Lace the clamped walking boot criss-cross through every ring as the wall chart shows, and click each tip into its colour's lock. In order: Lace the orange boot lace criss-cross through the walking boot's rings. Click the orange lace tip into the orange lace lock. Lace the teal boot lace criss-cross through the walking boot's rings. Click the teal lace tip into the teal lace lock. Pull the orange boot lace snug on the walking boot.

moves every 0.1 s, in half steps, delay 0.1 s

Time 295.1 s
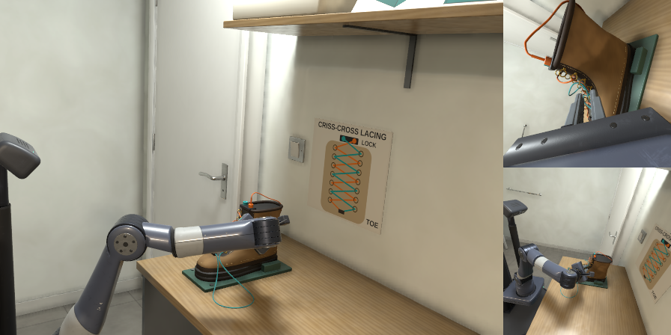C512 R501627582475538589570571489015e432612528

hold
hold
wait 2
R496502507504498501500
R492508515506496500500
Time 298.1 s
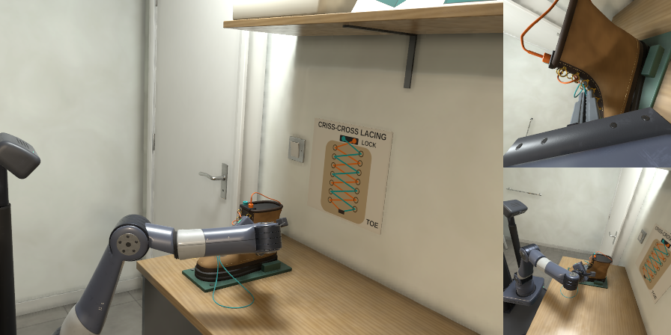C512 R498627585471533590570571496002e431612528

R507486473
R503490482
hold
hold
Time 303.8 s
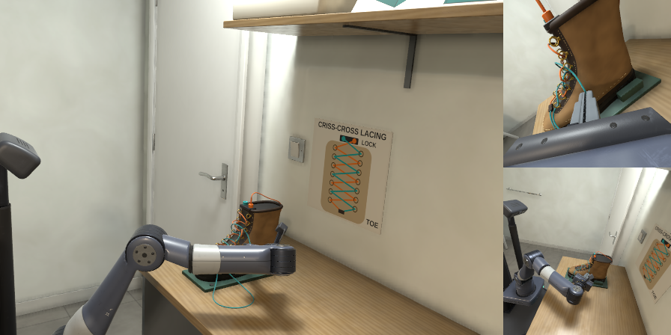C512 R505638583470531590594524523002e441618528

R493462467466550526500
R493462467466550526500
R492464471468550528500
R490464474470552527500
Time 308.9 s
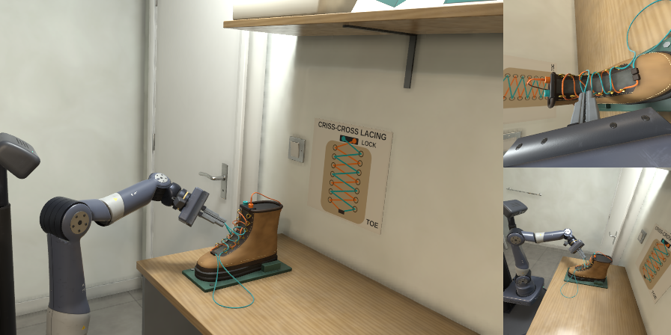C512 R484624598589542485457571444002e394603535

R496524522441510511500
R503528516441510511500
R509530510445508510500
R513530502450508508500
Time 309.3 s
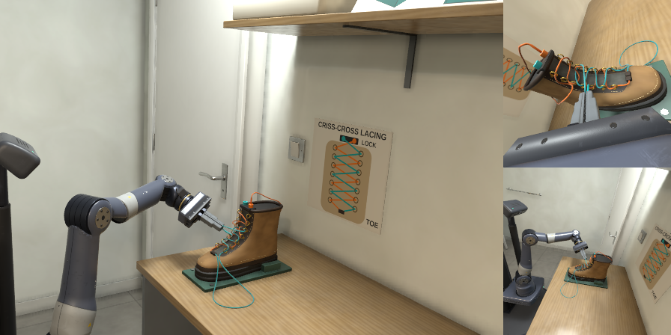C512 R484630603584538460447536423001e401606551

R515526496460506505500
R517522493472504504500
R515514494486502502500
R510510493496502501523
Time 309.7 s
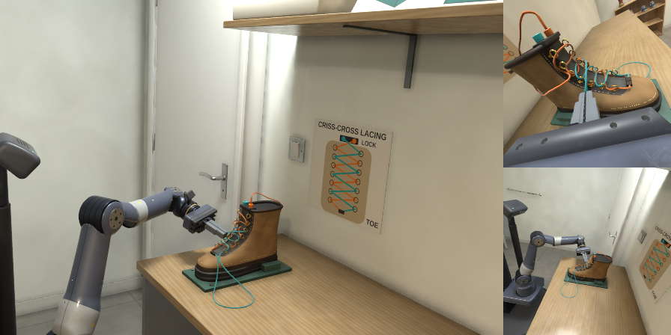C512 R487635603580529448443513419001e404609557

R505504494500500500500
hold
hold
hold
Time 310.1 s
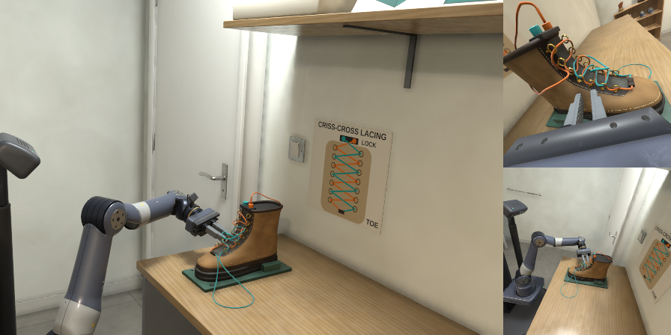C512 R488637602580529447442511419025e405609558

hold
hold
R501496498
hold
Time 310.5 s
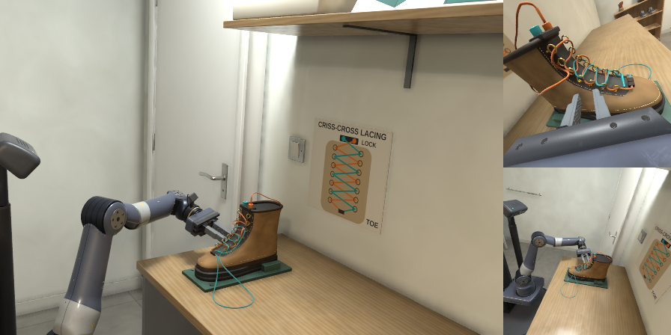C512 R488637602580529447442511419024e405609558

hold
R499498498
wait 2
R490492503500500500492
R483484507501498502500
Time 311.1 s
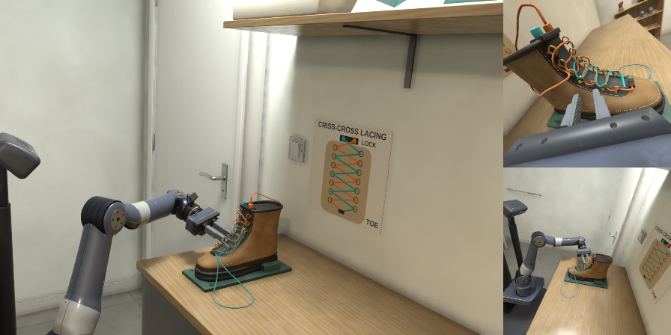C512 R488636602580529447442511419024e405609558

R478474502505484509500
R477468492507466519500
R478464481511454524500
R481466476513446530500
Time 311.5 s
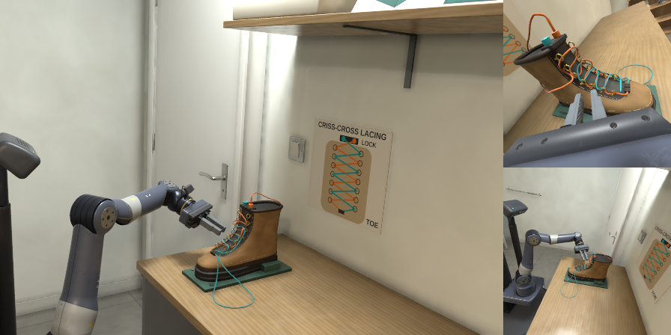C512 R483629602585541467460510409016e398604544

R489468470514442533500
R496474466516440533500
R501480468514450527500
R502488472510462520500
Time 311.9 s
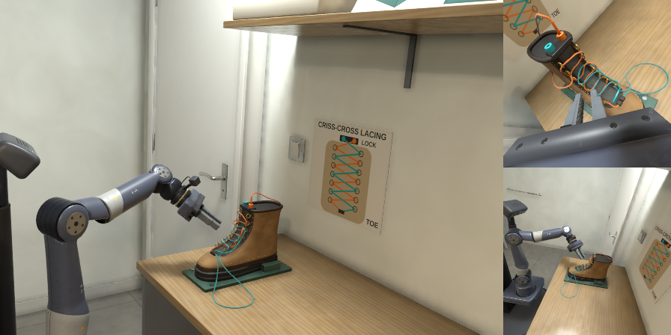C512 R481624595578561508498515401016e387602523

R504494478507468519500
R505494476507468519500
R509494474507468517500
R512498476507468517500
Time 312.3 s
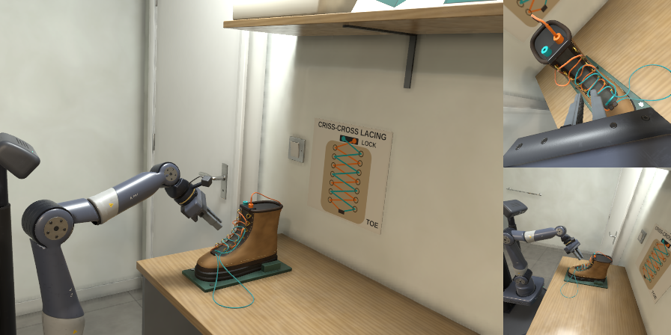C512 R482623590567569527517521404016e383603520

R512500476507468517500
R511502474507466519500
R518512468510456526500
R524520462513442532500
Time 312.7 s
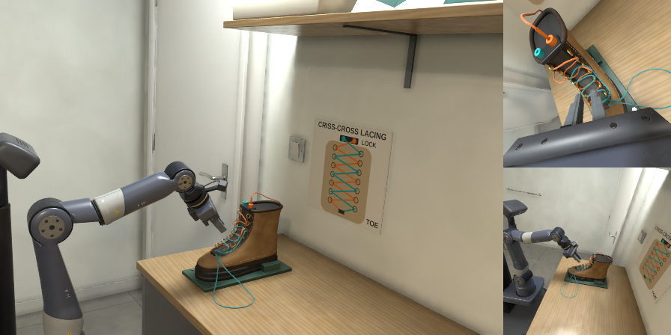C512 R485624583542576549541532415016e386602525

R527530465516436533500
R527538469516438533500
R521536477512450526500
R515528485507464519500
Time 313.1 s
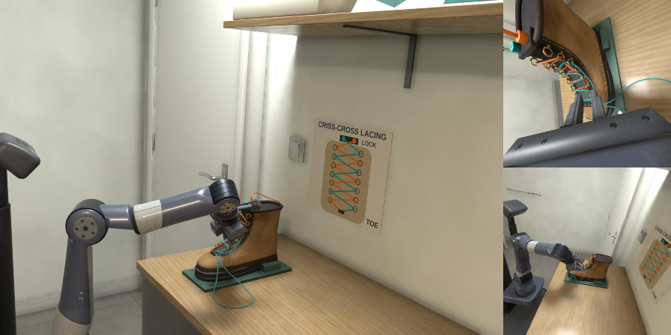C512 R491631577502575566562551440016e405603528

R505516494505482509500
R501506498501494504500
hold
hold
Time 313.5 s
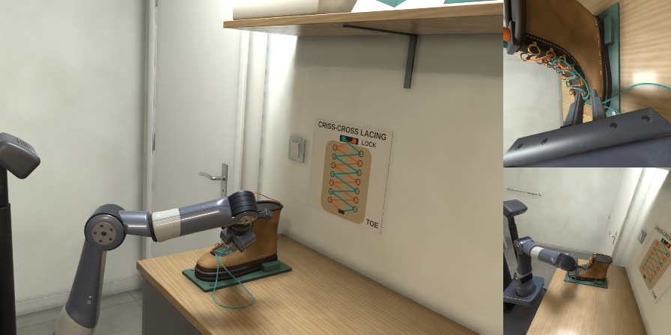C512 R492633575489573567565557450016e416606529

hold
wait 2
R499500502
hold
R498498501
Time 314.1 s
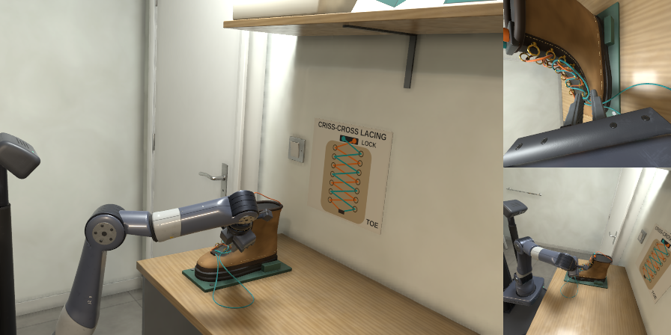C512 R492633576489573567565557449016e416606529

hold
hold
R499502496509500510497
R496506495518500520500
R498510494527502530500
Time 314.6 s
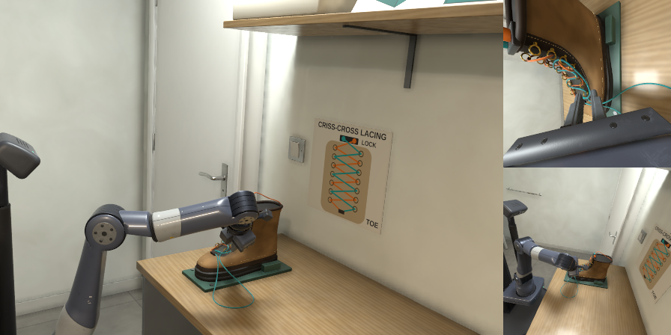C512 R491634576485569571562562452013e418607528

R496512495533502534500
R495514497535500536500
R494512502533500534500
R495510506524500524500
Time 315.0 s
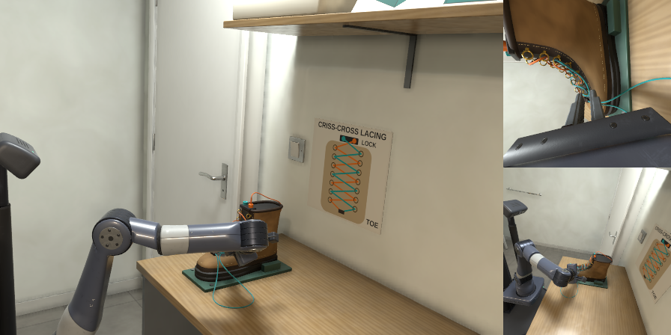C512 R491637575471544585543585470013e424609526

R494508508517500516500
R495504506509500508500
hold
hold
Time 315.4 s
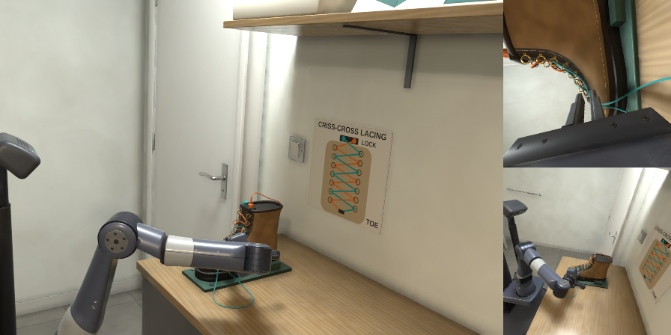C512 R490638577467531589533592480013e426609526

R500500500500500500500
hold
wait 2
R497500503
R496502509
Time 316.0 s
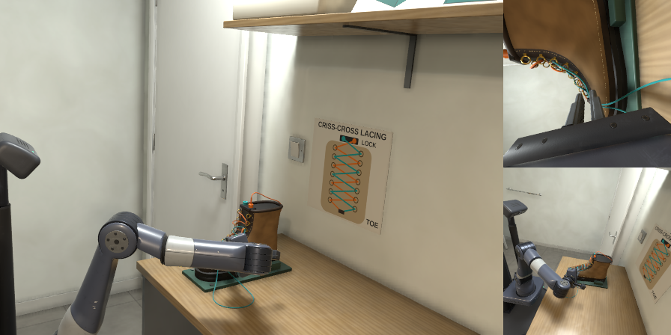C512 R490638577467531589533592480013e426609526

R496504514
R494506514
R493504512
R495502510
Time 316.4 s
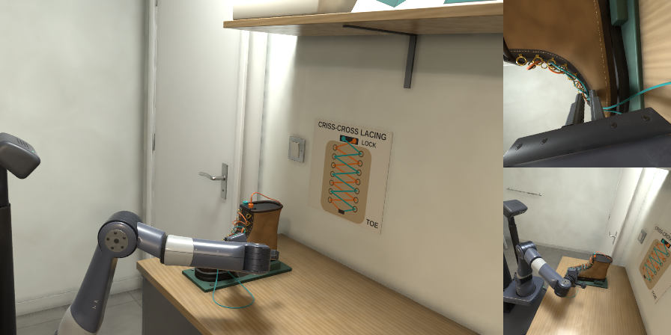C512 R489639579467531589533592480013e425609526

hold
R497502505
R497502505500500500487
hold
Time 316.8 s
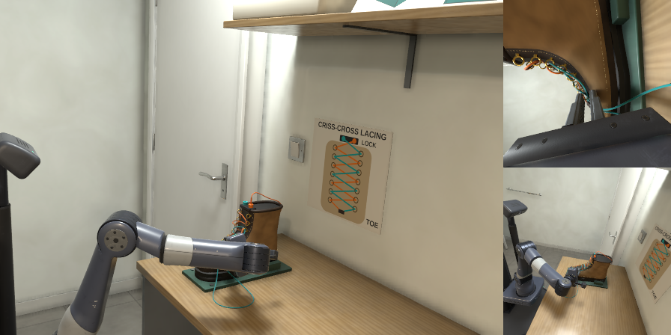C512 R489640580467532589533592479010e425609527

R497500505
hold
hold
hold
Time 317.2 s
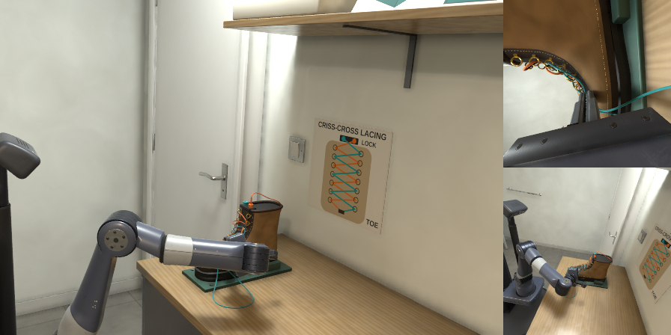C512 R488640581467532589533592479002e425609527

hold
R504494493495496491500
R508488485488490481500
R512486478479484469500
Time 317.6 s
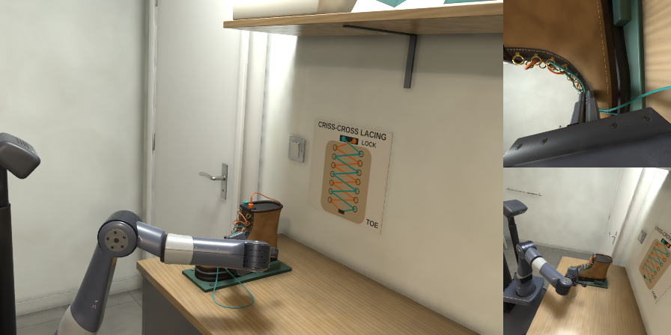C512 R489638579467538586541588477002e425609527

R514488475473480458500
R514492477469478451500
R515494479467476449500
R517498480467476449500
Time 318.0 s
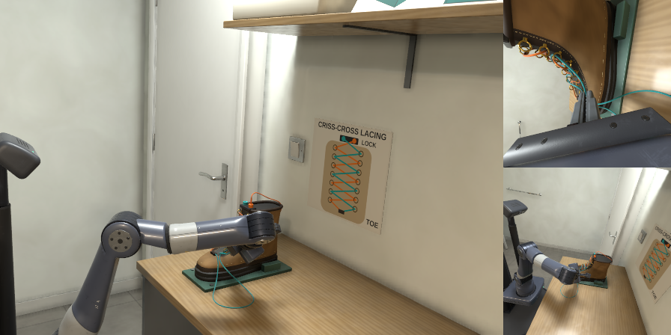C512 R492637575471563572568566469002e426610528

R519502480468474447500
R521506479469472451500
R529510479471468456500
R538518479474464462500
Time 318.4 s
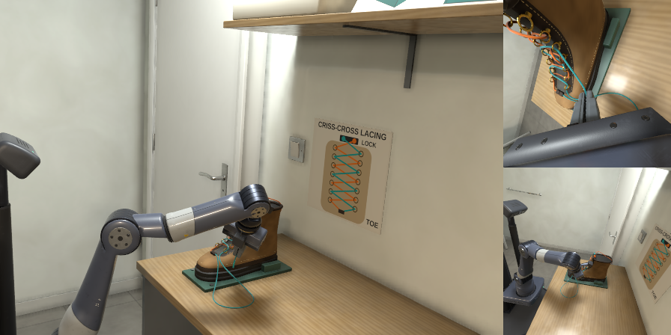C512 R498638570488588545594524477002e425610531

R543522475476462467500
R543524475478460473500
R541526476479462479500
R537526477483464484500
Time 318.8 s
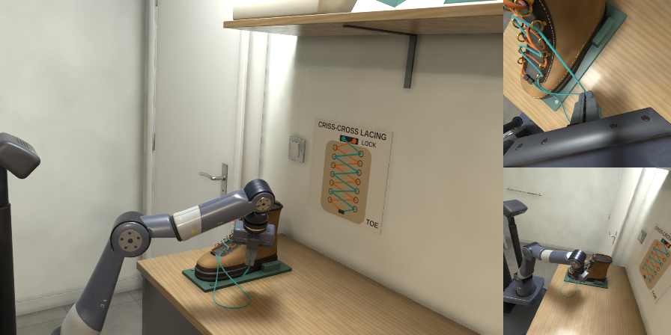C512 R507642565496595529600504501002e430612533

R533526478485466492500
R533526478486466496500
R532526480486468496500
R522528490486470496500
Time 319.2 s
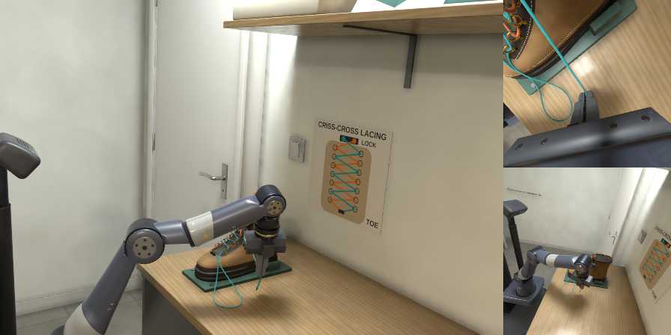C512 R515648560495599516595500530002e440618536

R511530501488474495500
R498530515490480495500
R487530527490484495500
R482526532493490496500
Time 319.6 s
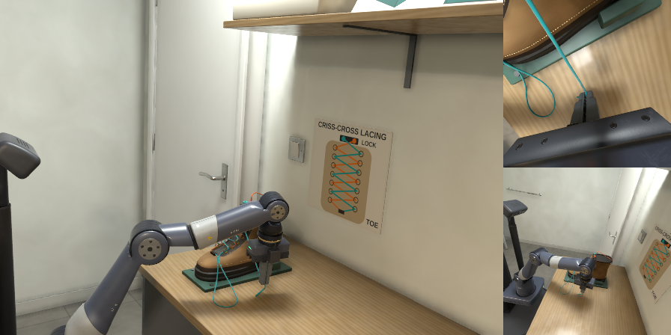C512 R515655563496600507589500546002e438617539

R482522532494494495500
R481520528493498496500
R482518526493500498500
R487512520495500497500
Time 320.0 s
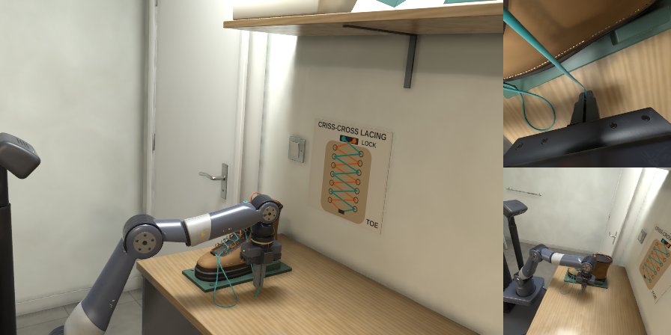C512 R512660570498600501588501548002e434615542

R492508515497500497500
R493504506
hold
hold
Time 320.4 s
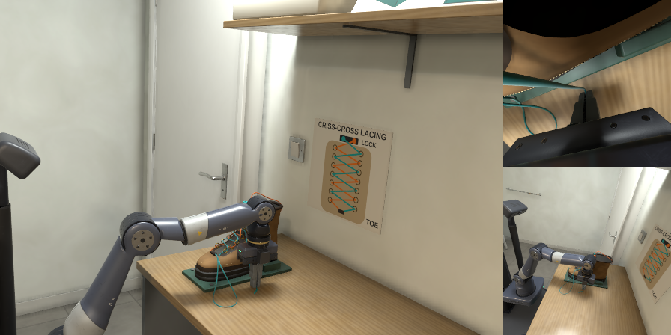C512 R511661572500600500588500548002e433615543

hold
hold
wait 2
R499500498
hold
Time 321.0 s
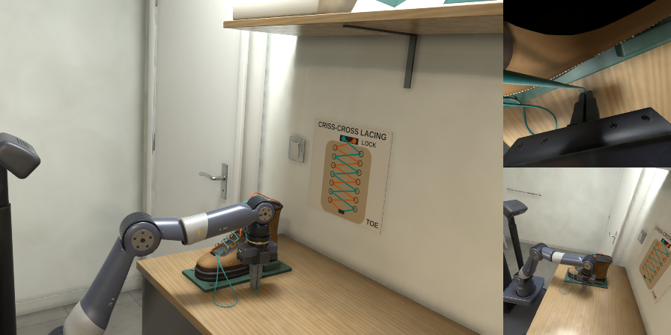C512 R511661572500600500588500548002e433615542

hold
hold
R499500498500500500518
hold
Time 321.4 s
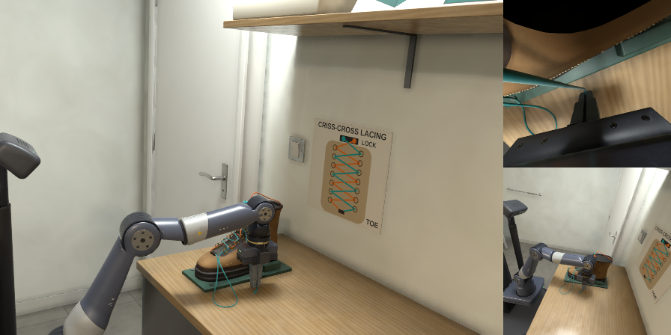C512 R511661572500600500588500548005e433615542

hold
hold
hold
hold
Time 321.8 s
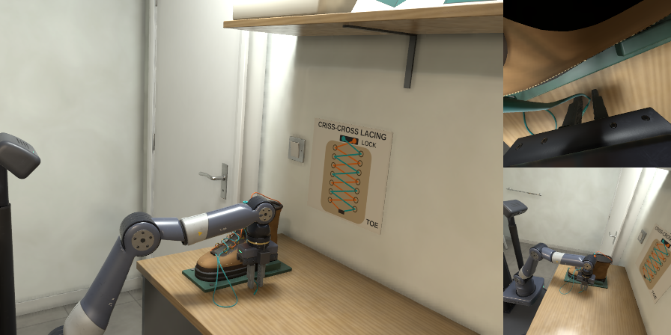C512 R511662571500600500588500548020e433615542

R499496498
R501490496
R503490495
hold
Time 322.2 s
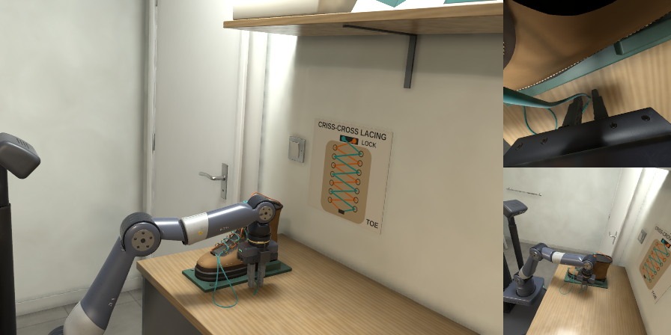C512 R511660571500600500588500548020e433615542

hold
hold
hold
hold
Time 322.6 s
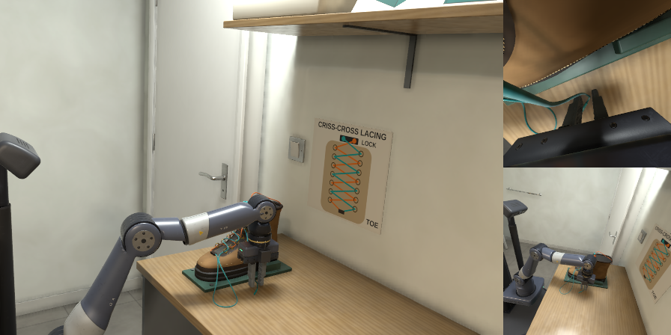C512 R511660571500600500588500548020e433615542

R499498496500514500500
R500498494499532502500
R502498491499550504500
R504500491499562504500
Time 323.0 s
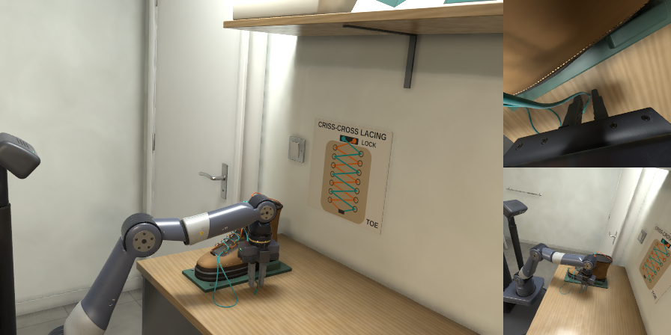C512 R512660570498600500596502527020e434616542

R504500493499556504500
R503500495499540502500
R501500496500520500500
R499498498500506500500
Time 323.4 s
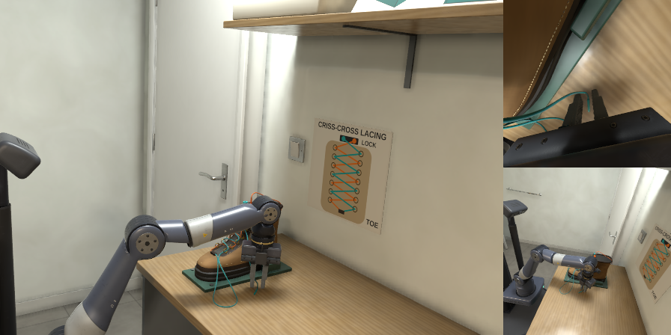C512 R512660569496600500600504497020e436616542

hold
hold
hold
R498504501500500500497
R498510501
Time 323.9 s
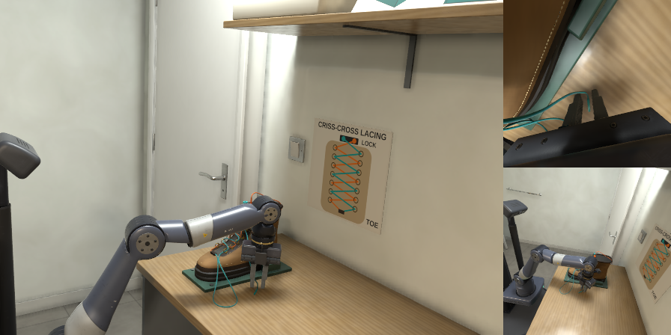C512 R512660569496600500600504496020e436616542

R500512500
R500508500
R498504501
hold
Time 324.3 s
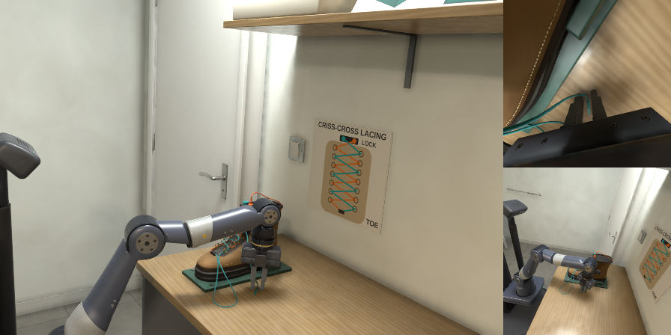C512 R512662569497600500600503495017e436616542

hold
R500504500501498502483
hold
hold
hold
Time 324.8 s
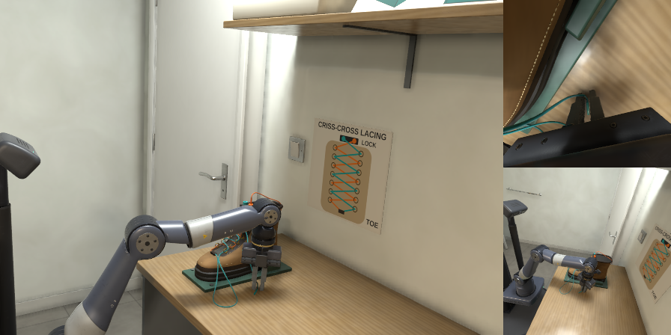C512 R513662569497600500600503496008e436617542

R494504500
hold
hold
hold
